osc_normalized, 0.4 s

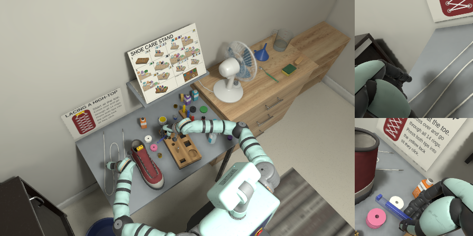R 619 -92 148, 0 26 -97, 99 14 3, 5, tips 13 31 105, 18 50 105, 4 49 105. L 672 220 84, 23 -20 -95, -67 -74 0, 61, tips 13 11 103, 13 -89 104, 5 -37 63. Base. Camera 7 366 1505, 41 -37 -83, -64 -77 3

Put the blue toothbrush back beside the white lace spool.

[-0.013, 0.021, 0.018, -0.006, -0.007, 0.000, 1.00, 0.000, 0.000, 0.000, 0.000, 0.000, 0.000, 0.000, 0.000, 0.000, -0.009, 0.023, 0.012, -0.004, -0.008, -0.001, -0.52, 0.000, 0.000, 0.000, 0.000, 0.000, 0.000, 0.000, 0.000, 0.000, 0.541, -0.022, 0.063]
